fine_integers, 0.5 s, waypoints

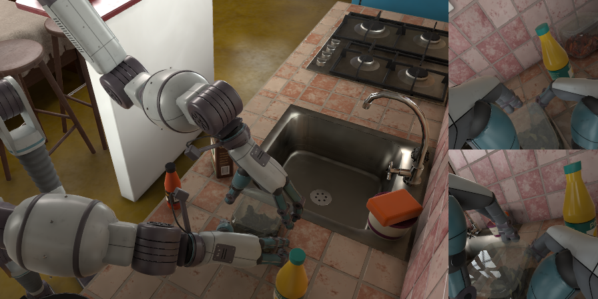R 708 318 829, -28 72 -64, 93 37 1, 119, tips 21 -14 152, 30 130 154, 6 130 155. L 696 350 884, 0 0 -100, -93 -37 0, 119, tips 21 13 152, 30 -130 154, 6 -130 154. Camera 1048 -80 1559, -54 50 -67, 68 73 0
70835,31835,82898,-13133,-19427,-6227,11900,2132,-1359,15191,2993,12960,15360,578,13028,15451,69608,34982,88388,25987,-17615,56,11900,2139,1350,15194,2993,-12958,15360,578,-13009,15449

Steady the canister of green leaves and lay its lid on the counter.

70827,31835,82817,-13139,-19427,-6228,11163,2132,-859,15291,2989,12298,15460,580,12315,15446,69610,34961,88422,25984,-17627,70,11196,2149,805,15340,2989,-12297,15460,580,-12302,15445
